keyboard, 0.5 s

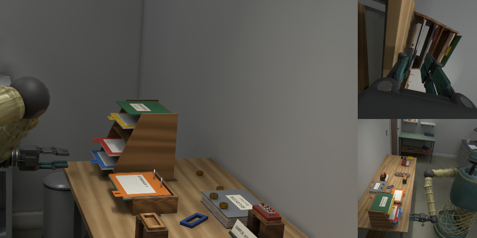R -364 611 1926, 95 4 31, 4 -100 2, 30. Base. Camera 1467, 2 22 97, 100 -7 0

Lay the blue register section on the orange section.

> d63 w21
